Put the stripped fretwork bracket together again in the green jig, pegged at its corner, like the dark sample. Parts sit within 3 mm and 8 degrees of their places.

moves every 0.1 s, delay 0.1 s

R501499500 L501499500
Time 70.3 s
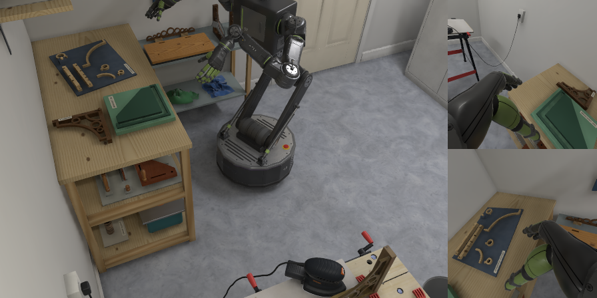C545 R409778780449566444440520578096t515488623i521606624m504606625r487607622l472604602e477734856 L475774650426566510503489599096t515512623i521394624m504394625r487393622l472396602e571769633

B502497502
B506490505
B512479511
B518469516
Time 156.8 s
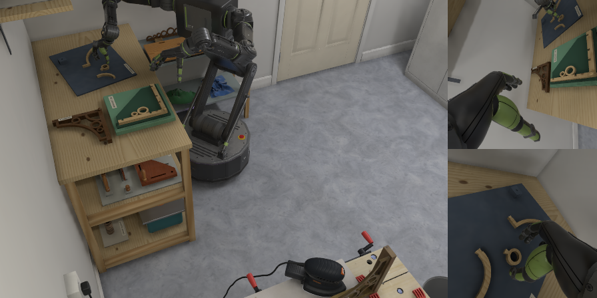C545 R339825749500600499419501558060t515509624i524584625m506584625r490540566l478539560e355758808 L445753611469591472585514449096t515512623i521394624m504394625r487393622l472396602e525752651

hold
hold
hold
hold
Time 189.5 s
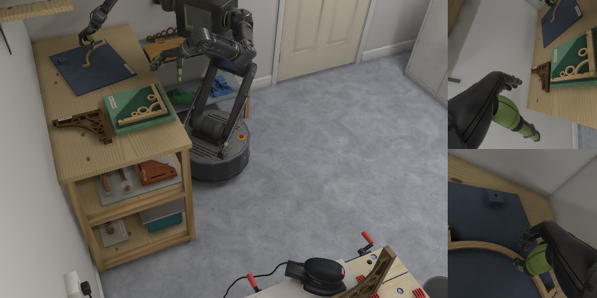C545 R309830789500600500402500518022t515528624i523565625m506565625r490540566l479539559e375753843 L445753611469591472585514449096t515512623i521394624m504394625r487393622l472396602e525752651

hold
R502499499
hold
hold
R501498500
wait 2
R501503500
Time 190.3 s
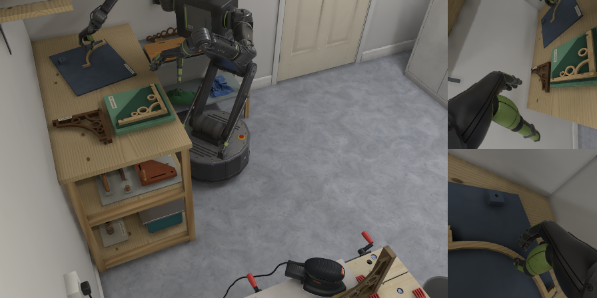C545 R309830789500600500402500518022t515528624i523565625m506565625r490540566l479539559e375753843 L445753611469591472585514449096t515512623i521394624m504394625r487393622l472396602e525752651

R501507500
R501508501
R501507500
R501506500
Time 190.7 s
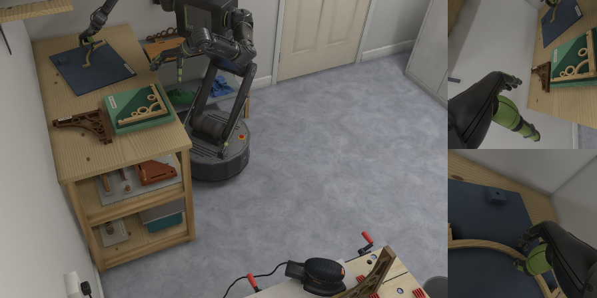C545 R309833789500600500402500518022t515528624i523565625m506565625r490540566l479539559e374753842 L445753611469591472585514449096t515512623i521394624m504394625r487393622l472396602e525752651

R502506500
hold
hold
hold
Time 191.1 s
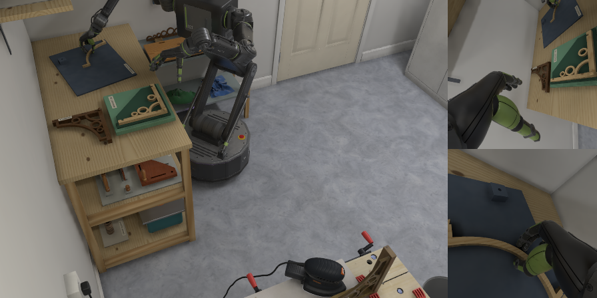C545 R310836789500600500402500518022t515528624i523565625m506565625r490540566l479539559e373753841 L445753611469591472585514449096t515512623i521394624m504394625r487393622l472396602e525752651

Rt500505500i500496500m500496500
hold
Rt500505500i500496500m500496500
Rt500504500i500496500m500496500
Rt501503499i500499500m500499500
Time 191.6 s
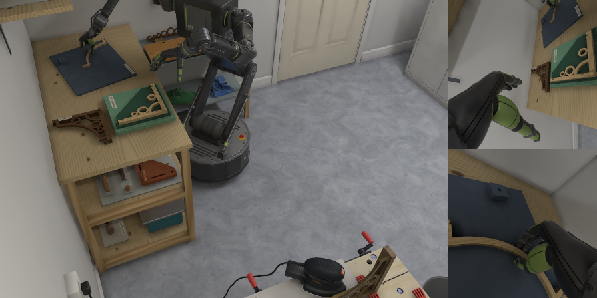C545 R310836789500600500402500518014t515533624i523562625m506562625r490540566l479539559e373753841 L445753611469591472585514449096t515512623i521394624m504394625r487393622l472396602e525752651

Rt502514495i499493498m499494498r500500498l500500499
Rt503525490i498488496m499489495r500500497l501500497
Rt503525489i498487495m499487494
Rt503525489i498486495m499487494r500500497
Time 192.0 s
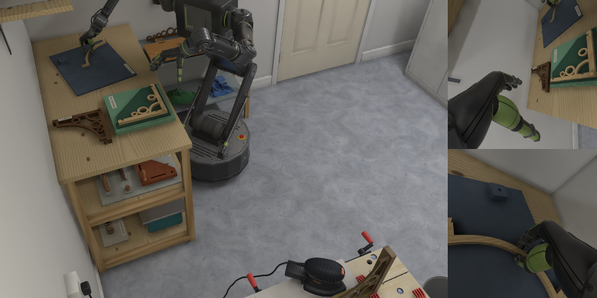C545 R310836789500600500402500518006t516538623i523559625m506559624r490540564l479539557e373753841 L445753611469591472585514449096t515512623i521394624m504394625r487393622l472396602e525752651

Rr500500497l501501498
Rt502522491i498487495m500489495l501500498
Rt502520491i498489495r500500497l500500498
Rt501518493i498490496m500491496l500500498
Rr500501498l501499500
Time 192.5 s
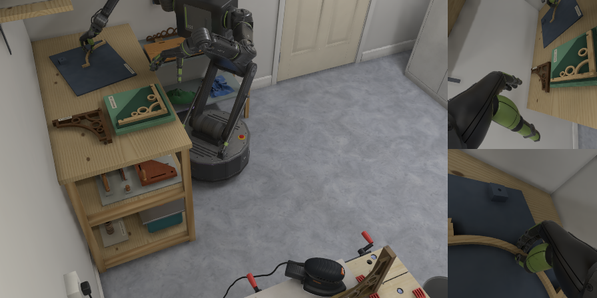C545 R310836789500600500402500518006t515538623i524558625m506558625r490540560l479539555e373753841 L445753611469591472585514449096t515512623i521394624m504394625r487393622l472396602e525752651

hold
hold
hold
hold
hold
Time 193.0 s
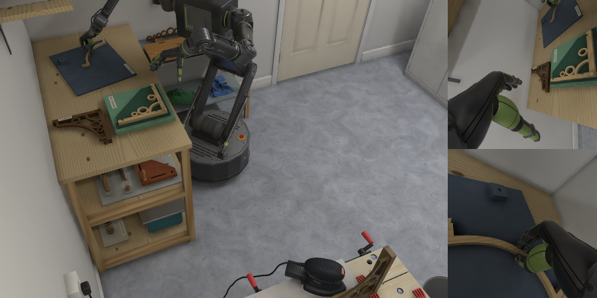C545 R310836789500600500402500518006t515537623i523559625m505558625r490541559l480539554e373753841 L445753611469591472585514449096t515512623i521394624m504394625r487393622l472396602e525752651

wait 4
R501491500e503503504
R501483499
R501472496499498500500
R501464489499496500500
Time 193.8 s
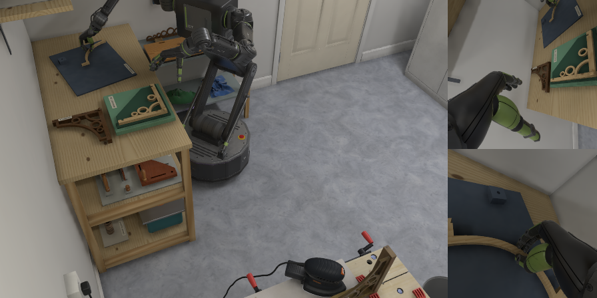C545 R309832788500600500402500518006t515537623i523559625m505558625r490541559l480539554e375754843 L445753611469591472585514449096t515512623i521394624m504394625r487393622l472396602e525751651

R501462476500490500500
R502468462501484500500
R502477456500482500500
R503485455500481500500
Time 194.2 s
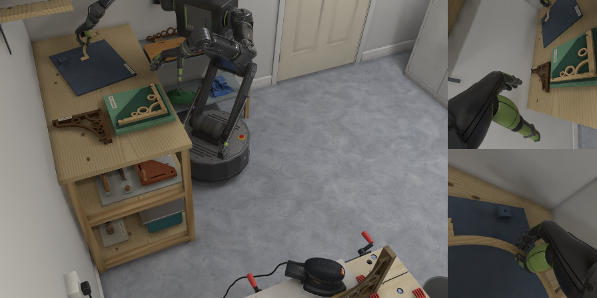C545 R310818779500600500400500504006t515537623i523559625m505558625r490541559l480539554e374754842 L445753611469591472585514450096t515512623i521394624m504394625r487393622l472396602e525752651

R504490456500481500500
R506493457500481500500
R507495459499481501500
R508496459499481501500
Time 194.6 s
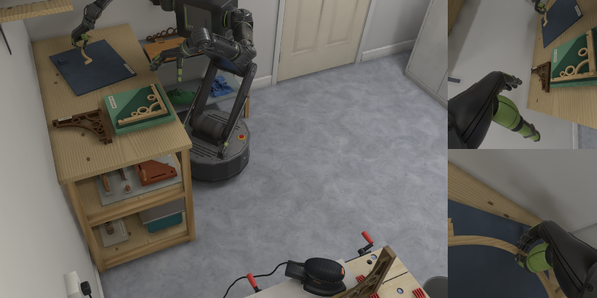C545 R311814759500600500403500476006t515537623i523559625m505558625r490541559l480539554e368755835 L445754611469591472585514449096t515512623i521394624m504394625r487393622l472396602e525752651

R509495461500481500500
R510496461500481500500
R511496462499481500500
R512496463499481500500
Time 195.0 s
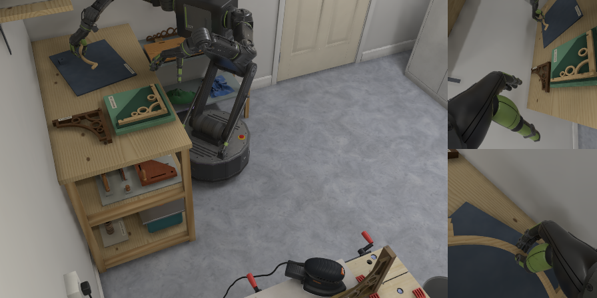C545 R314813742500600500414500449006t515537623i523558625m505558625r490541559l480539554e362757826 L445753611469591472585514450096t515512623i521394624m504394625r487393622l472396602e525752651

R514496464500481501500
R515496465500481501500
R515496466499481500500
R516497467499481500500e491500478
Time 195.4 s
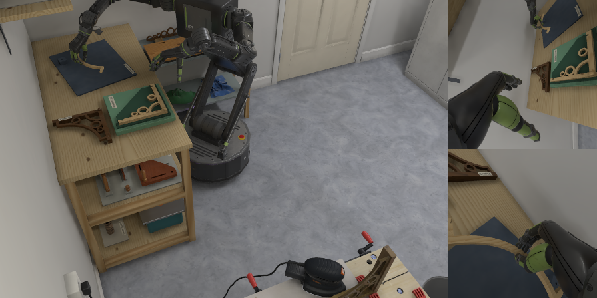C545 R319812726499600500432499427006t515537623i523558625m505558625r490541559l480539554e358759817 L445753611469591472585514449096t515512623i521394624m504394625r487393622l472396602e525752651

R518498468500481500500
R519497469500481500500
R520498470499481500500
R521498471499481500500
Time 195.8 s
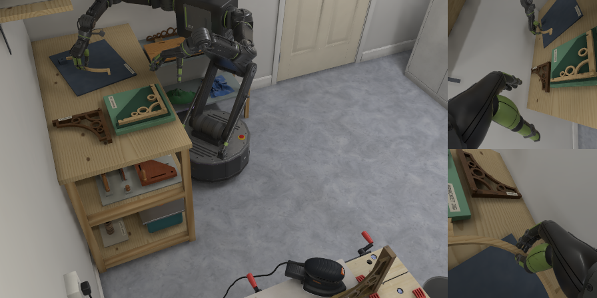C545 R326811711500600500455500410006t515537623i523559625m505558625r490541559l480539554e355759807 L445754611469591472585514450096t515512623i521394624m504394625r487393622l472396602e525751651

R522499472500481500500
R523499472500481500500
R524499473499481500500
R525499474499481500500e498501474
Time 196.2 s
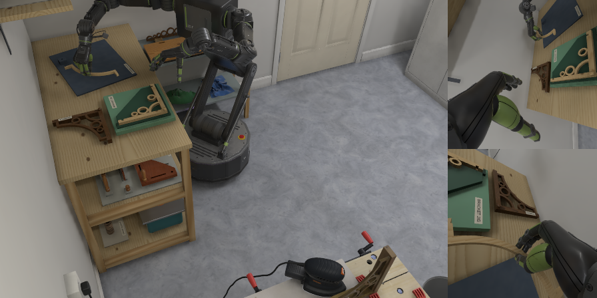C545 R335811699500600499483499402006t515537623i523559625m505558625r490541559l480539554e353761797 L445753611469591472585514449096t515512623i521394624m504394625r487393622l472396602e525752651

R527499476500482501500
R527499476500482501500
R528500477499481500500
R529501478499481500500
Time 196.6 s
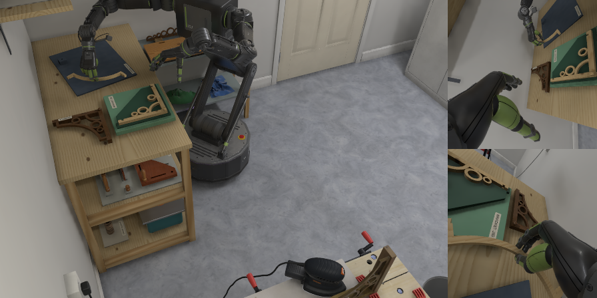C545 R345811687499600499511499401006t515537623i523558625m505558625r490541559l480539554e352762786 L445753611469591472585514449096t515512623i521394624m504394625r487393622l472396602e525751651

R531501479500481500500
R532501480500481500500
R532501481500481500500e506504471
R533501482500481500500e507503471
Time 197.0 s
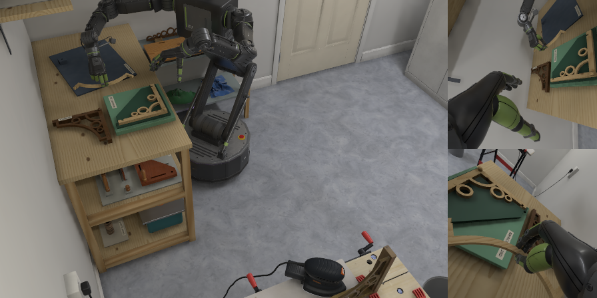C545 R358812678500600498539499408006t515537623i523558625m505558625r490541559l480539554e354765775 L445754611469591472585514449096t515512623i521394624m504394625r487393622l472396602e525751651

R535501483499481500500e508504471
R536502484499481500500e509505470
R536501485500481500500e511504469
R537502486500481500500e513506468
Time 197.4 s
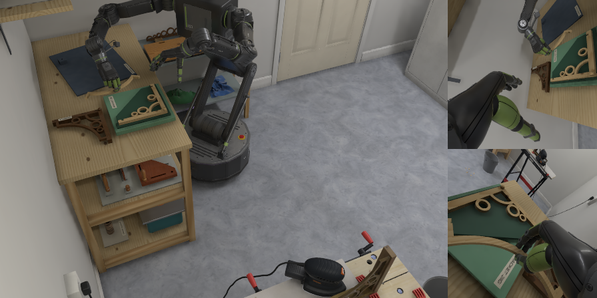C545 R373813670500600498563498423006t515537623i523558625m505558625r490541559l480539554e357766763 L445753611469591472585514450096t515512623i521394624m504394625r487393622l472396602e525751651

R539502486499481500500e514503469
R540505488500481500500
R540507489500481500500
R539511490500483500500
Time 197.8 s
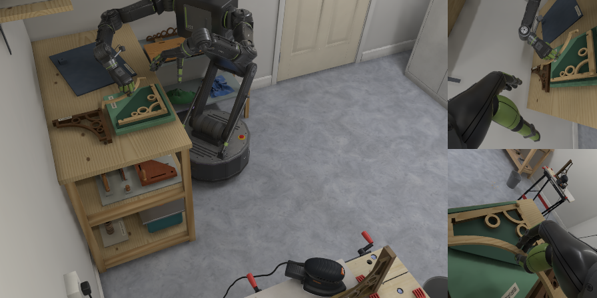C545 R389815663500600498583499444006t515537623i523558625m505558625r490541559l480539554e362768750 L445754611469591472585514450096t515512623i521394624m504394625r487393622l472396602e525752651

R530516493500487499500
R519518497500492499500
R508511500499496500500
R502503501
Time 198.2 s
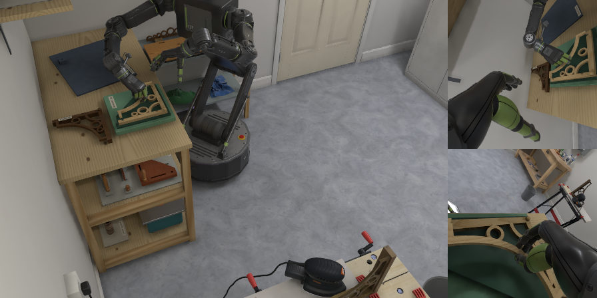C545 R402822660501600499592498462006t515537623i523558625m505558625r490541559l480539554e369772741 L446754611469591473585514450096t515512623i521394624m504394625r487393622l472396602e525752651

hold
hold
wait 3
R499499502
hold
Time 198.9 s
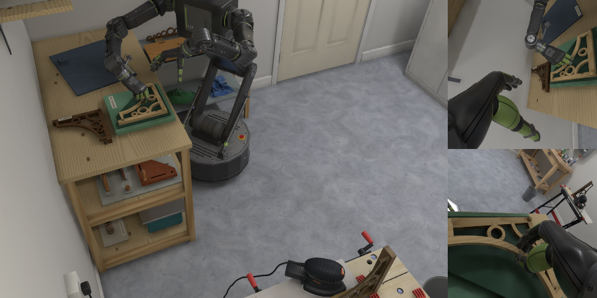C545 R403823659501600498593498463006t515537623i523558625m505558625r490541559l480539554e369773740 L446754611469591473585514450096t515512623i521394624m504394625r487393622l472396602e525752651

hold
hold
R500501502
R500503502
hold
